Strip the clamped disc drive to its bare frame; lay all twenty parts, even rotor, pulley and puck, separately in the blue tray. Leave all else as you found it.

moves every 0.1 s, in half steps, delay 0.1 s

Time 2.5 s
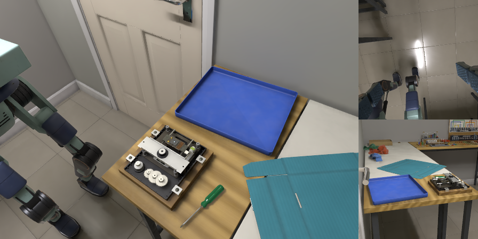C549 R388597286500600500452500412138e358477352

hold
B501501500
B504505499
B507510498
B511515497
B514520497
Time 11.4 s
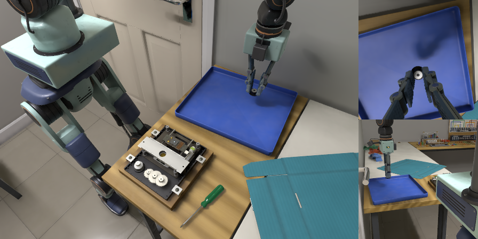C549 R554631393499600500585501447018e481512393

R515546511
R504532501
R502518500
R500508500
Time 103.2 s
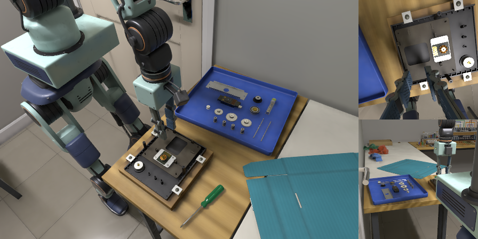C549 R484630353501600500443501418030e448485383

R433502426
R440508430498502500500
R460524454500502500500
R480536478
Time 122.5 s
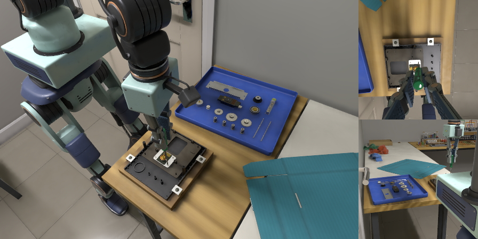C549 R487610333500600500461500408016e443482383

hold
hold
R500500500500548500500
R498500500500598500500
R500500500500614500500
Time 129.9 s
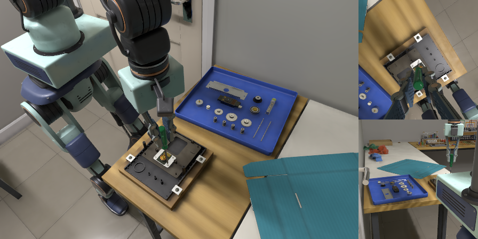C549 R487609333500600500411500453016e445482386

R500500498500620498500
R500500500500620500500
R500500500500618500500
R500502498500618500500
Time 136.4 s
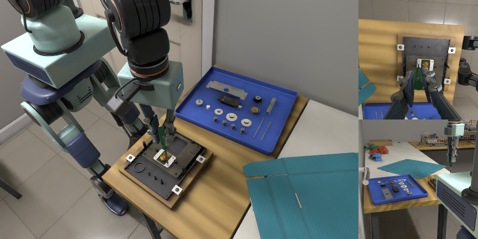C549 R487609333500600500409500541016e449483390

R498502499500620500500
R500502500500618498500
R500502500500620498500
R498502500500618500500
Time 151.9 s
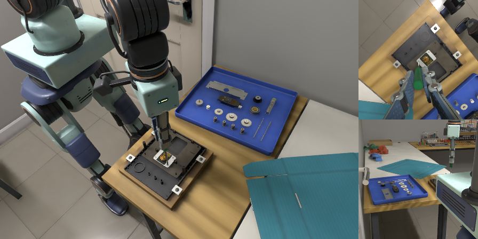C549 R487610333500600500447500585016e452484392

R500504502500378500500
R500504502500378500500
R500504500502380501500
R500504500502380501500
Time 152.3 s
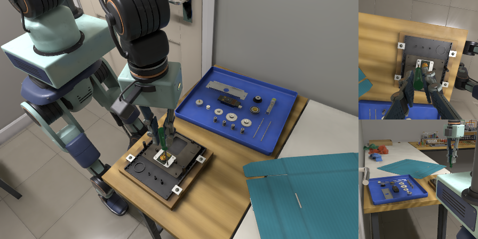C549 R487610333500600499401500510016e447483387

R500504500500382500500
R499504502500380500500
R500504502500380500500
R500504500500380502500
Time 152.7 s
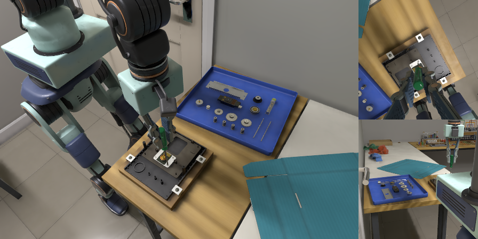C549 R487610333500600499429500429016e442482383

R498504500500380502500
R498504500502380500500
R498504500502380500500
R498504500500378502500
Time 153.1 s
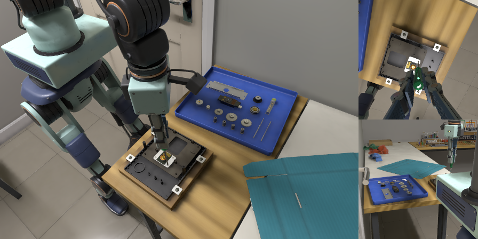C549 R487610333500600500510500401016e438482378

R500504500500378502500
R498504500500382500500
R498502500500388500500
R500496500500428500500
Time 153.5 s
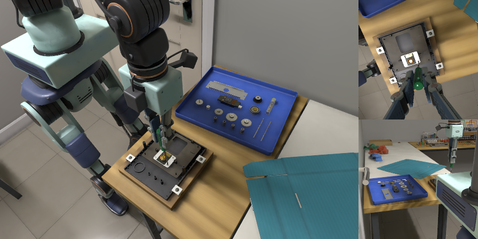C549 R486610334500600499584499445016e433483374

R500490500502482501500
R500490500502544500500
R500496500500594500500
R502500500500616500500
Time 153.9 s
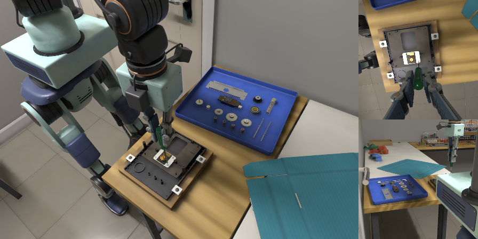C549 R486609333500600500582500442016e432483373

R502500500500620500500
R500500500500620500500
R500500500500618500500
R502500500500620500500
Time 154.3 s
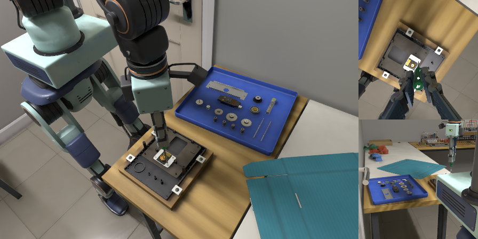C549 R487609334500600500506500400016e436482378

R502498500500620500500
R500500500500618500500
R500500500500618500500
R500500500500620500500
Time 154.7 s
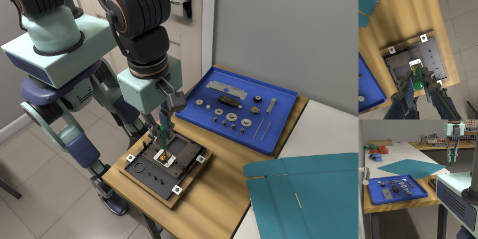C549 R487609333500600500426500433016e440482382

R502500500500620500500
R500500498500618500500
R500500498500618500500
R500500500500620500500
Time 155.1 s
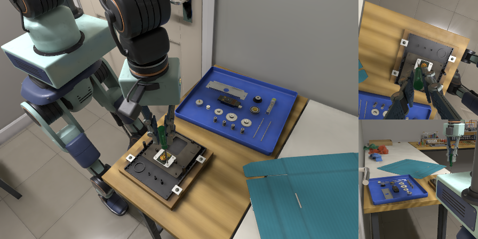C549 R487609333500600500401500516016e445482386

R500502500500618500500
R500502500500620500500
R498502500500618500500
R498502500498620500500
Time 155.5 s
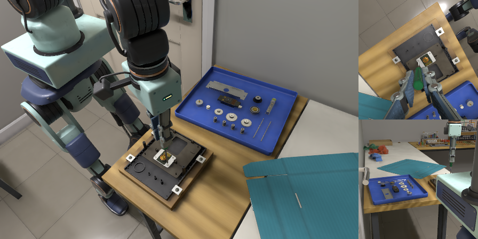C549 R487609333500600501450499587016e450483390

R498502500498622500500
R500500500500620500500
R500500500500612500500
R500500498500572500500
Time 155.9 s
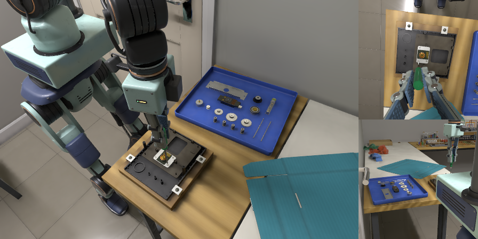C549 R487609333500600500537500593016e456485395

hold
R498500499500504500500
R500500500
hold
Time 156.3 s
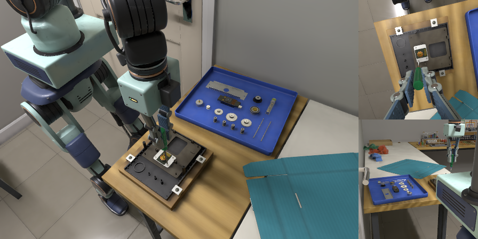C549 R486609333500600500555500583016e458487397

R500500500500502500500
R500502500500512500500
R500502500500520500500
R500504502500516500500
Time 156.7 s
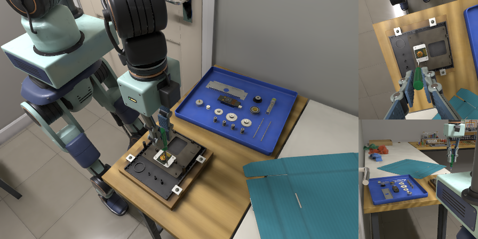C549 R487609333500600500560500580016e458487397

R500506502
hold
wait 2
R500502498
R500500498
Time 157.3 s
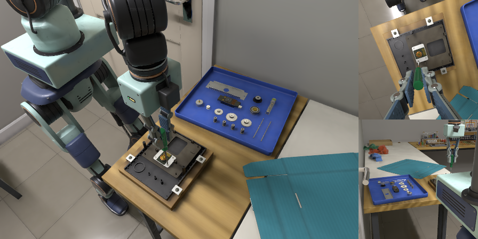C549 R487610333500600500564500577016e459487398

R501500498
hold
R500502500
R500504500
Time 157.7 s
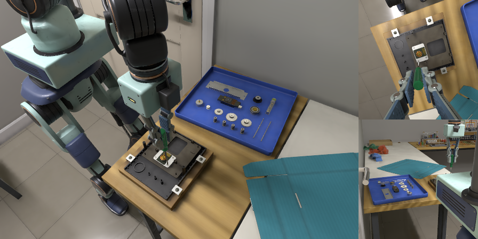C549 R487610333500600500564500577016e459487397

hold
hold
R500504500500482498500
R500504500500460498500
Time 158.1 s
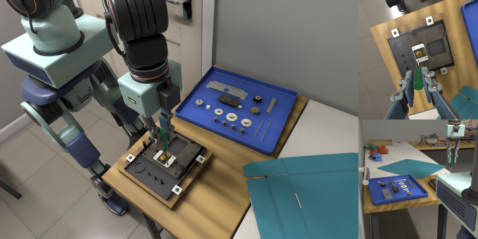C549 R487610333500600500563500578016e459487397

R500506500500426500500
R500506500500398500500
R500506500500382500500
R500504500500380500500
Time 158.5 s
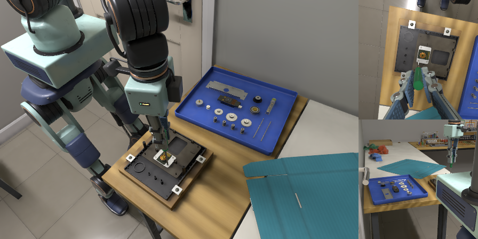C549 R487610333500600500508500600016e456486394

R500504500498378500500
R500504500500378500500
R500504500500378500500
R500504500500378500500
